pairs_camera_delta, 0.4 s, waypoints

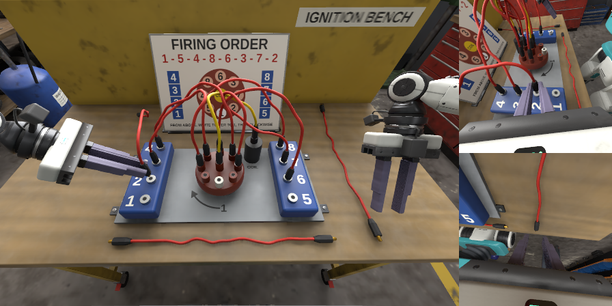R 364 122 433, -4 98 17, 100 5 -4, 37. L -217 38 459, 74 31 59, 18 76 -63, 16. Base. Head 0 50. Camera 491, 0 -64 -77

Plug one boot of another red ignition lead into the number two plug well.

L: position x=+0 y=+0 z=+0 grip=-16
